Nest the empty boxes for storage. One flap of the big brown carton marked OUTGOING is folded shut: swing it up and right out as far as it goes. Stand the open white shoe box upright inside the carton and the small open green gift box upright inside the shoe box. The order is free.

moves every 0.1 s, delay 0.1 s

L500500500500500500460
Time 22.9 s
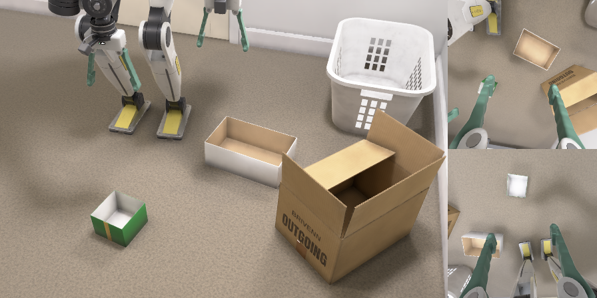C541 R423680528500600500402500520124e364595581 L501664558500600500598500481124e502594644

R495499499 L504500497500500500460
R487498498 L511499492500499500460
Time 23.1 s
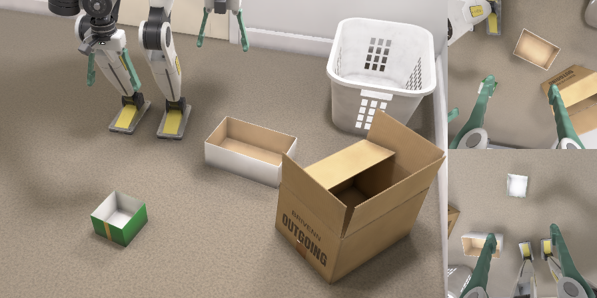C541 R423680528500600500402500519124e364595581 L501664557500600500598500481123e502594644

R474496497500500501500 L521498484500496500460
R461493496499500501500 L533497476500493500460
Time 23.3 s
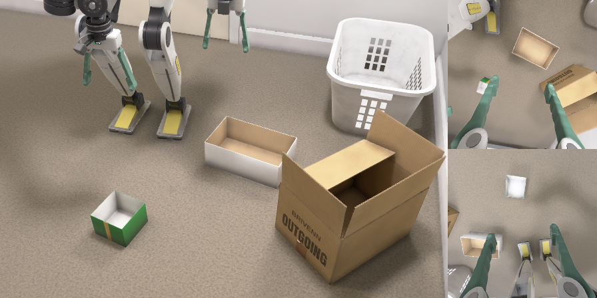C541 R419679528500600500402500519124e363595581 L504664555500600500598500482099e501595642

R453492495 L540496471500491500460
R450492493500500501500e490511523 L543496469500490499460
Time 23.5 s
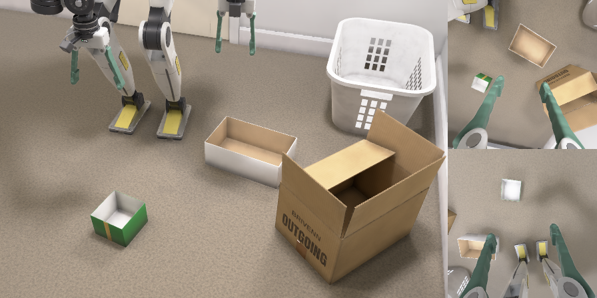C541 R409677527499600499402500519124e359597584 L512663549499600500599501488084e498598636

R448493493e498511527 L544496468500490499460e518512459
R448493494e500509526 L545496469500490499460e522510458
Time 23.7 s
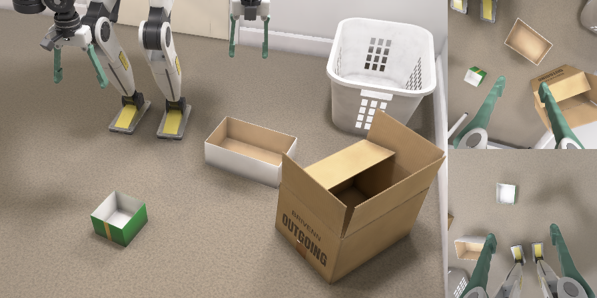C541 R398675526499600499402500519124e356600589 L522663542499600500600501496073e498602627

R449493493e501507521 L544496469500489499460
R451493491500500500500e501504515 L543496469500489499460
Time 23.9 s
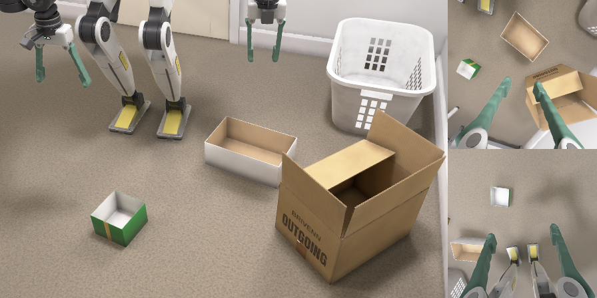C541 R386674524500600499402500519124e357602595 L532662535499600500600501504045e503604617

R460494491501500500500e500502507 L543496468500490499462
R473496494e500500501 L544496468500490499500
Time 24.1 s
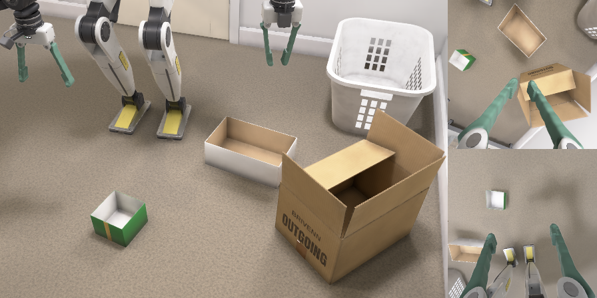C541 R376672522500600500402500520124e357603599 L541661528499600500599501512016e506605608

R486498496 L544496469500490499500
R495499498 L543495469500490500500
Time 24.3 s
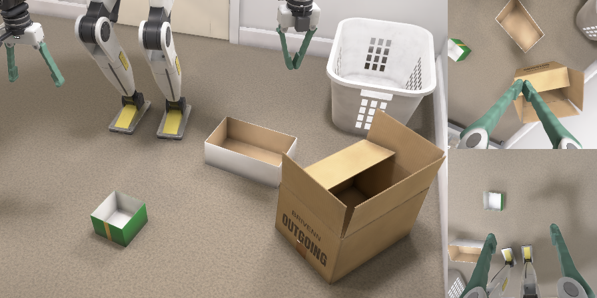C541 R371672521500600500402500519124e357603599 L551660521500600500598500520000e510605597

L543495469500490499500
R500500500500500500500 L543496469500490499500
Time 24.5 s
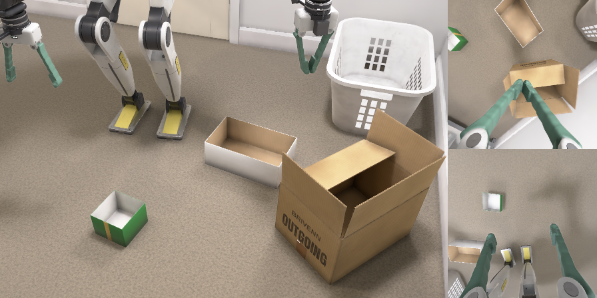C541 R370672521500600500402500519124e357603599 L560659513499600500596501528000e515604587

L543496469499490499500
L543495468499490499500
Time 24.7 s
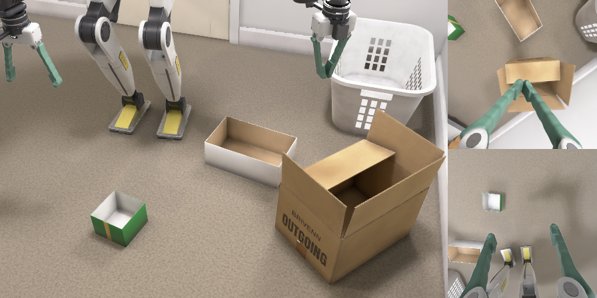C541 R370672521500600500402500519124e357603599 L570658506499600500594501535000e519601577

L544495469500490499500
L544496469500490499500
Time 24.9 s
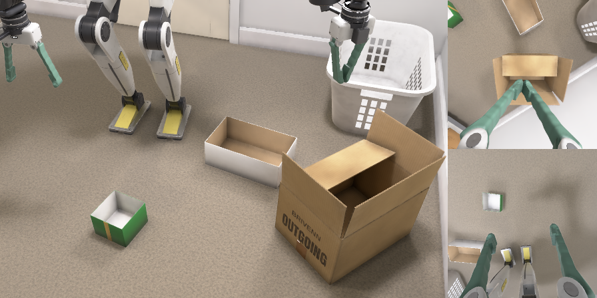C541 R370672521500600500402500519124e357603599 L579657499499600500591501542000e523597566

L543496469499491499500
L542496470499492498500
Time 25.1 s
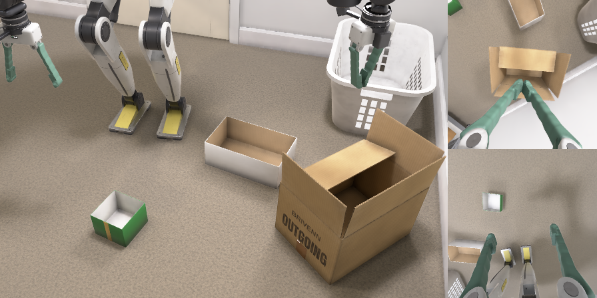C541 R370672521500600500402500519124e357603599 L589656492499600501587501549000e528590556

L534496475500495498500e523466471
L523497482
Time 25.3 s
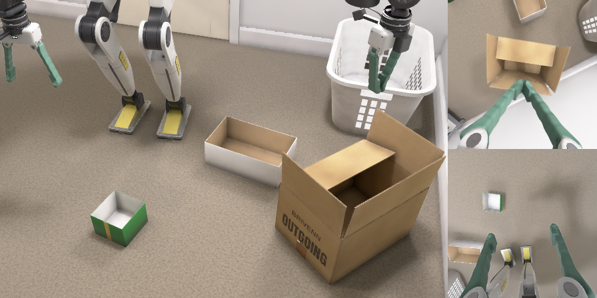C541 R370672521500600500402500519124e357603599 L598656486499600500584501554000e534581546

L513499490499500499500
hold
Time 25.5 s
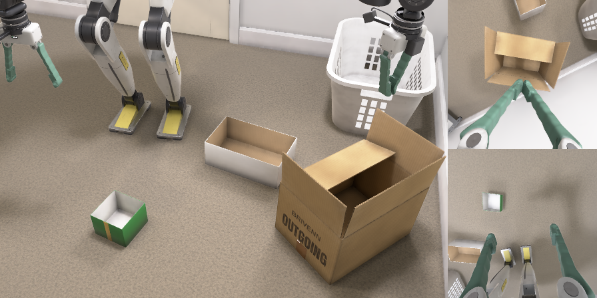C541 R370672521500600500402500519124e357603599 L602655483499600501584500554000e539574541

hold
hold
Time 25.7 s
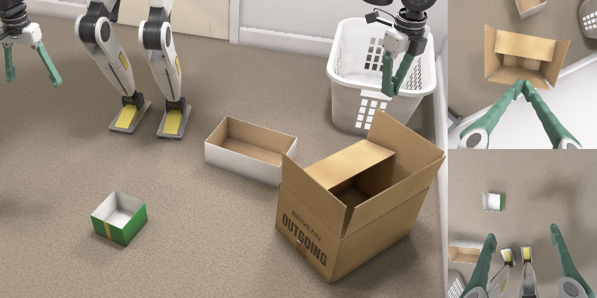C541 R370672521500600500402500519124e357603599 L602655482499600500584500554000e540573540

R500500500
R496502501500500501500
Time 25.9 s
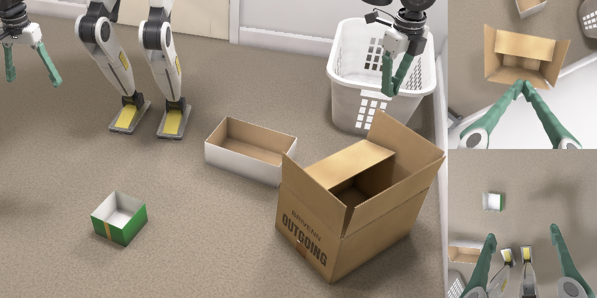C541 R370672521500600500402500519124e357603599 L602655482500600500584500554000e539573540

R490505502500500502500 L500500500
R480509503501500503500
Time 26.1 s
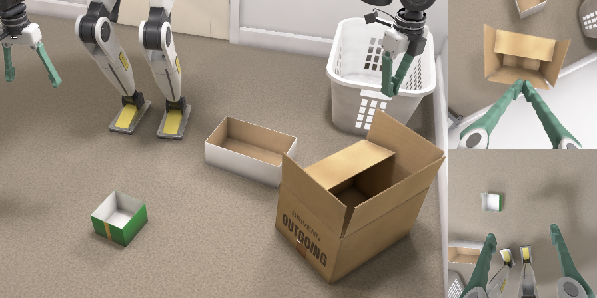C541 R369672521499600500402499519124e356603599 L602655482500600500584500554000e539574540

R472512505501500505500
R468513506501500506500
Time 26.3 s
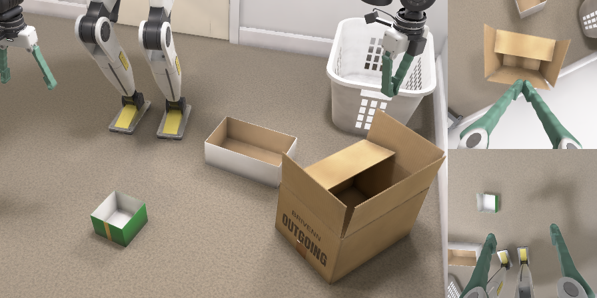C541 R364674522496600501402496519124e353603599 L602655482500600500584500554000e539574540

R469512506501500505500
R477509504501500504500
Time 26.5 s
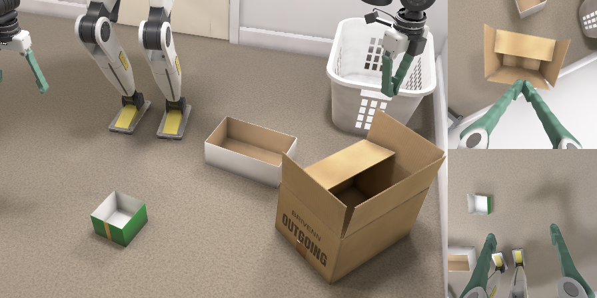C541 R357677524491600502402491519124e347603600 L602655482500600500584500554000e539574540

R487506503
R494503501500500501500
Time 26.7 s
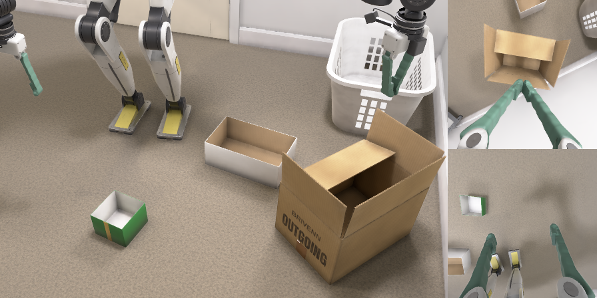C541 R352679524489599503403488519124e342603600 L602655482500600500584500554000e539574540

hold
R500500500
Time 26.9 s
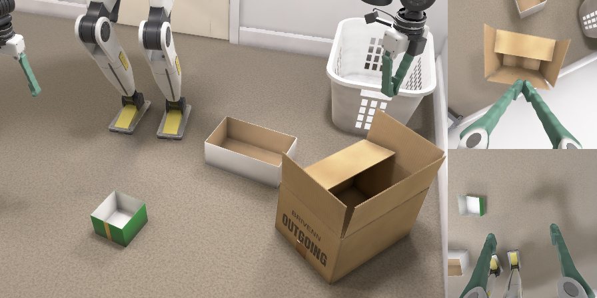C541 R352680525488599503403488519124e341603600 L602655482500600500584500554000e539574540

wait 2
R500502500e500503500 L501502500e500503500
R500507501e501508502 L501507500e500509501
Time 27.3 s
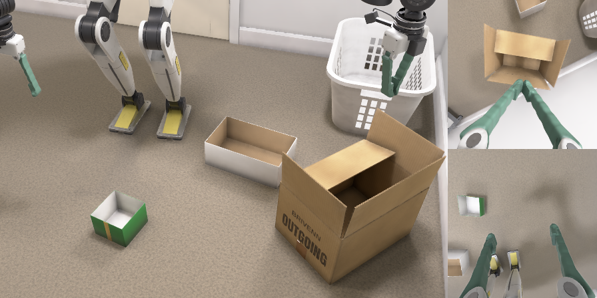C541 R352680525488599502403488519124e340603600 L602655482500600500584500554000e539574540

R500511501e502513505 L500512501e500515502
R500515500e502517506 L500516501e499519502
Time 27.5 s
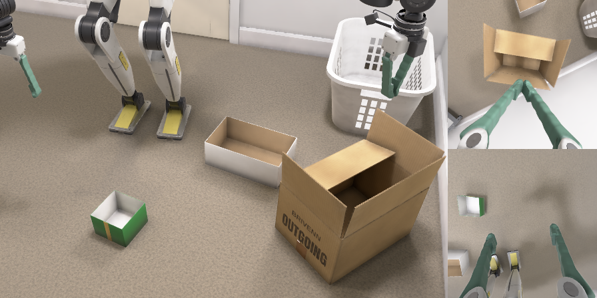C541 R352681525488599502403488519124e340604600 L603656482500600500584500554000e539575541

R500519500e501521506 L500519500e499523501
R500523501e500523505 L500522500e499525500
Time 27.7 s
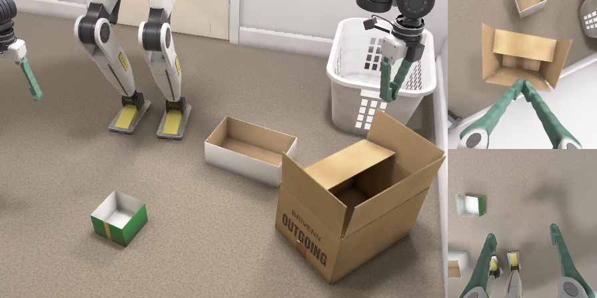C541 R352685525488599503403488519124e341608602 L602660483500600500584500554000e539579541

R500526501e497523504 L500526500e499525500
R500525500500500500500e497523503 L501525500e499525500
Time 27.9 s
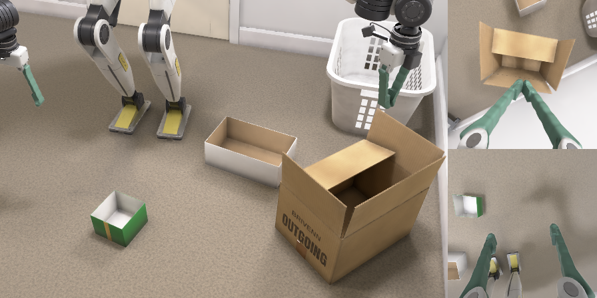C541 R352690525488599503403488519124e341613603 L602665483500600500584500554000e539585541

R500521500e500523503 L501521500e499526500
R501519500e502523503 L500519500e498526500
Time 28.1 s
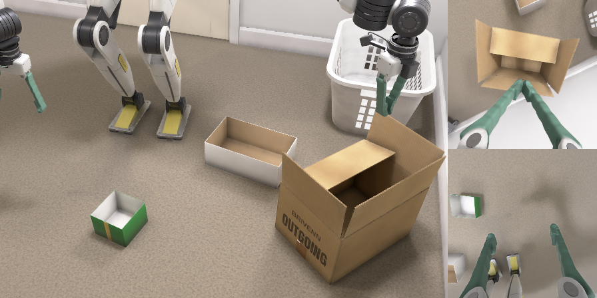C541 R351696525488599503403488519124e340618603 L603671483500600500584500554000e539590541

R500520500e500523503 L500520500501499500500e498526500
R500521500e500524503 L500521500e499527500
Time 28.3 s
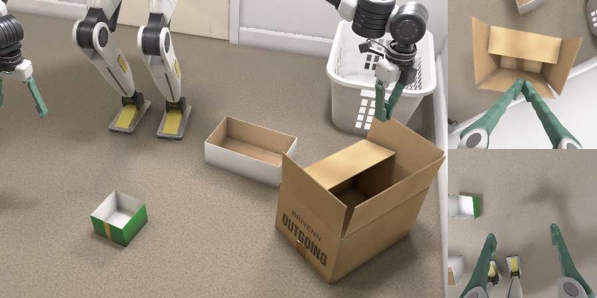C541 R352700525489599503403488519124e341623604 L603675483500600500584500554000e538596541

R500522500e500524503 L500521500e498528500
R500520500e501524503 L500520500e497528500
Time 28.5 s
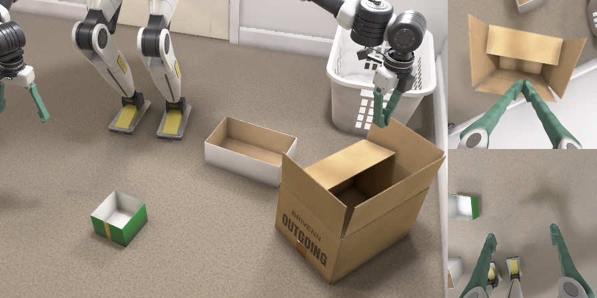C541 R352705526488599503403488519124e341629604 L603680483500600501584499555000e538602541

R500520500e501524502 L500521500e497528499
R500520500e501524502 L500521500e497528499
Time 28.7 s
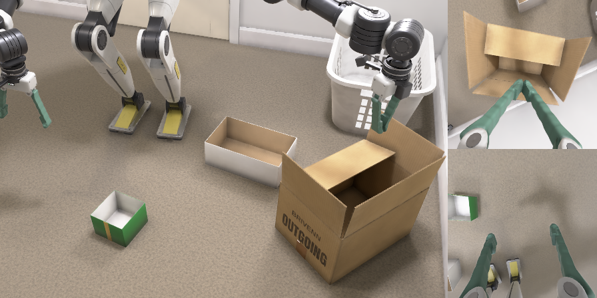C541 R352710525488599503403488519124e341634605 L603685483500600501584499555000e538608541

R500520499e500524502 L500520499e497528500
R500520500e501524502 L500519500e498527500
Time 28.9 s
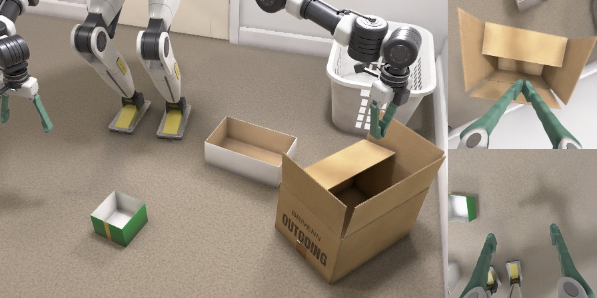C541 R352714525488599503403488519124e341639605 L603690483500600501584499555000e537614541

R500520500e500524502 L500520500e497527499
R500519500e500524502 L500520499e497527499
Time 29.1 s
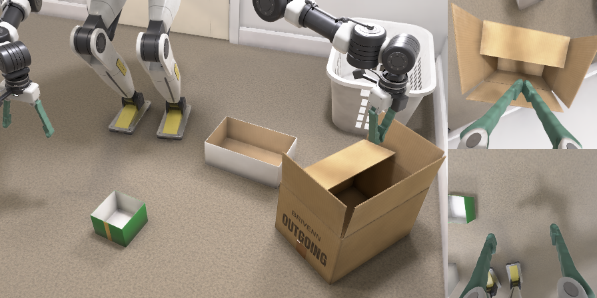C541 R352719525488599503403488519124e342645606 L603694483500600501584499555000e537620541

R500519500e499523502 L500520499e497527499
R500520500e498522502 L500520500e497526499
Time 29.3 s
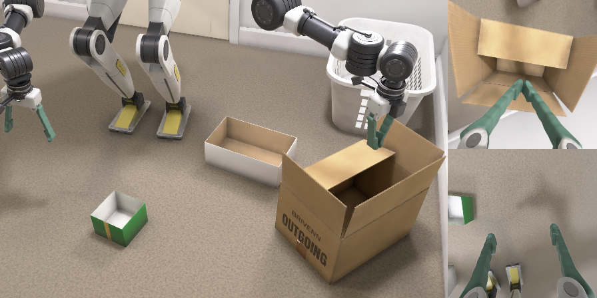C541 R352723525488599503403488519124e342650606 L602698482500600501584499555000e537626540

R499520499e498522501 L500519500e497525499
R500519499e498521501 L500519500e498525498
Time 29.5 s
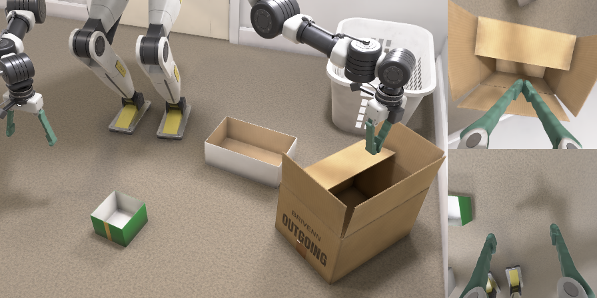C541 R352727525488599503403488519124e342655607 L602703482500600501584500555000e536632540

R500519499e497521501 L500519499e498524498
R500519499e497520500 L500519499499500500500e497523498
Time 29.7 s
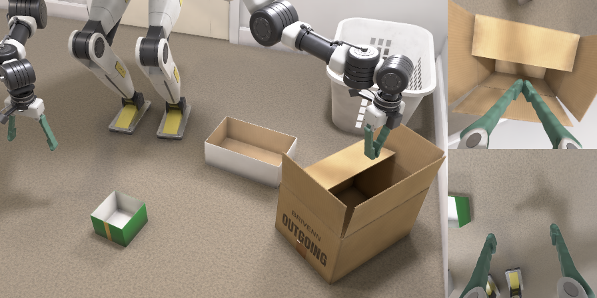C541 R352732525488599503403488519124e341660607 L602707482500600501584499555000e536638540

R499519500e496519500 L500519500e497522499
R500518500e496517500 L500518500e498520499
